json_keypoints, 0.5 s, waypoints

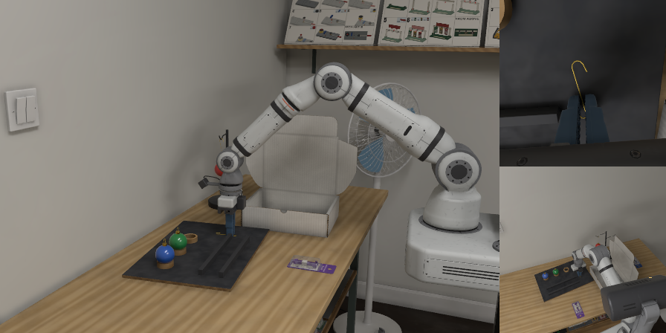R 683 55 21, 0 0 -100, 5 -100 0, 6. Base. Camera 174 1505 612, 29 -93 -25, -96 -30 1
{"arm": {"points": [682.5, 54.7, 140.9, 682.0, 67.3, 20.9, 683.4, 41.8, 21.0]}, "base": [0.0, 0.0, 0.000]}

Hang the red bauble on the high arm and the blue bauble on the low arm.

{"arm": {"points": [664.6, 67.3, 139.7, 663.8, 80.9, 19.7, 664.8, 52.9, 19.7]}}
